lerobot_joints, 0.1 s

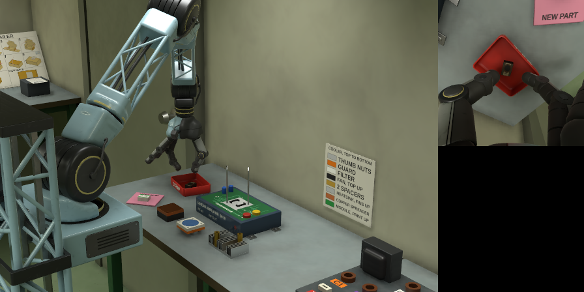R joints -13 45 29 95 -29 46 -65, 656 392 88, 1 1 -100, -50 87 0, 38, tips 0 -32 176, 30 125 157, 0 29 178, -30 124 157. Torso joints 547. Camera -611 -1433 896, 58 75 -32, 79 -61 0
{"j1.pos": -12.8, "j2.pos": 45.3, "j3.pos": 29.4, "j4.pos": 95.3, "j5.pos": -28.8, "j6.pos": 46.4, "j7.pos": -64.9, "grip.pos": 25, "thumb_x.pos": 0.0, "thumb_y.pos": -31.8, "thumb_z.pos": 176.0, "index_x.pos": 30.3, "index_y.pos": 124.5, "index_z.pos": 157.2, "middle_x.pos": 0.0, "middle_y.pos": 29.4, "middle_z.pos": 178.1, "ring_x.pos": -30.3, "ring_y.pos": 124.2, "ring_z.pos": 157.3, "t1.pos": 546.5}

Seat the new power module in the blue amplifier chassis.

{"j1.pos": -10.7, "j2.pos": 44.8, "j3.pos": 33.6, "j4.pos": 99.5, "j5.pos": -33.1, "j6.pos": 45.7, "j7.pos": -78.0, "grip.pos": 25, "thumb_x.pos": 0.0, "thumb_y.pos": -31.9, "thumb_z.pos": 175.9, "index_x.pos": 30.3, "index_y.pos": 124.4, "index_z.pos": 157.4, "middle_x.pos": 0.0, "middle_y.pos": 29.5, "middle_z.pos": 178.1, "ring_x.pos": -30.3, "ring_y.pos": 123.7, "ring_z.pos": 157.3, "t1.pos": 546.5}
